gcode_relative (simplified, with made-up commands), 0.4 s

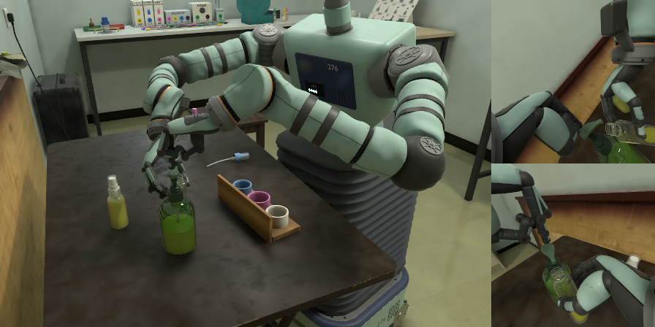R 634 40 842, -18 71 -68, 97 3 -22, 25, tips 13 19 105, 18 57 105, 4 57 105. L 660 85 918, 29 -17 -94, -82 47 -34, 0, tips 18 -37 68, 14 -40 105, 5 -37 63. Base. Camera 971 662 1235, -57 -69 -44, -77 64 -1

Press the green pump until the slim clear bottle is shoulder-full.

T1 G91 G1 X1.3 Y-1.8 Z0.9 A0.0 B0.0 C0.0 S10.4
T2 G91 G1 X1.9 Y-0.1 Z-21.5
